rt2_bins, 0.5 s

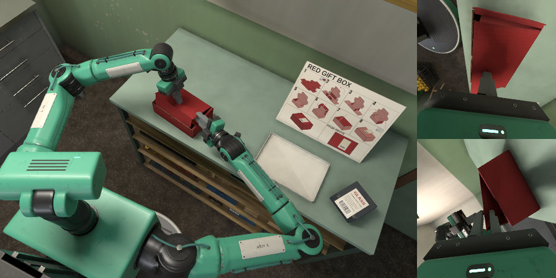R 579 -87 111, 47 86 -20, -38 0 -92, 16. L 603 12 134, -7 -30 -95, 98 -21 0, 0. Base. Camera 32 -320 1060, 44 15 -88, 41 -91 5

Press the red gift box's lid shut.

0 112 100 135 128 128 128 219 123 129 113 128 128 128 255 128 128 128
